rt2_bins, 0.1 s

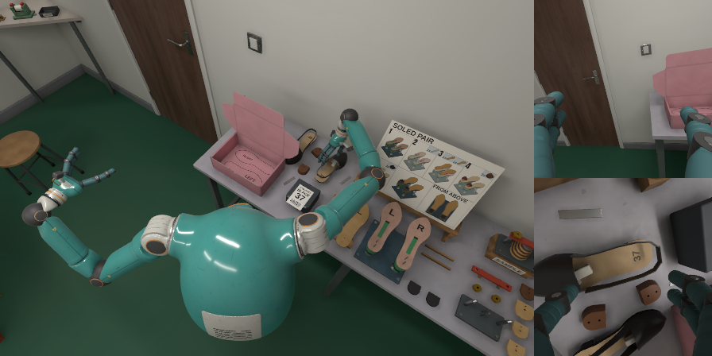R 535 -371 119, -17 19 -97, -61 75 25, 102, tips 0 -60 145, 12 59 147, -12 59 146. L 271 535 396, 93 -37 -7, -38 -90 -22, 126, tips 0 75 145, 12 -74 147, -12 -74 147. Base. Camera -302 -128 1213, 54 4 -84, 5 -100 -2

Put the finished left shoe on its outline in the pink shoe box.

0 129 128 128 133 124 152 48 128 128 128 128 128 128 128 128 128 128 128 128 128 128 128 0 128 128 128 128 128 128 128 128 128 128 128 128
